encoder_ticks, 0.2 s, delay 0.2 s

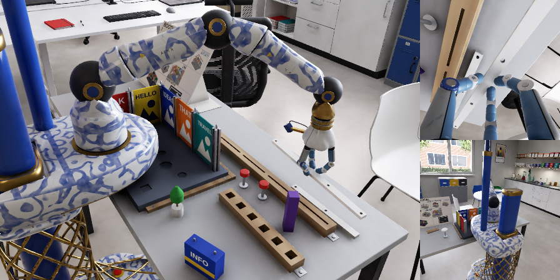R joints 18 63 -27 63 28 59 -44, 573 -318 71, 1 -1 -100, 100 -4 1, 19, tips 0 -22 146, 12 10 144, -12 9 144. Torso joints 575. Base. Camera -171 -903 735, 46 71 -54, 84 -54 2
2255,2765,1741,2770,2369,2716,1548,19,0,-22,146,12,10,144,-12,9,144,575,0,0,2048

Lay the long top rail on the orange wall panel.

2123,2595,1706,3052,2367,2632,1545,4,0,-12,142,9,4,141,-7,4,141,575,0,0,2048
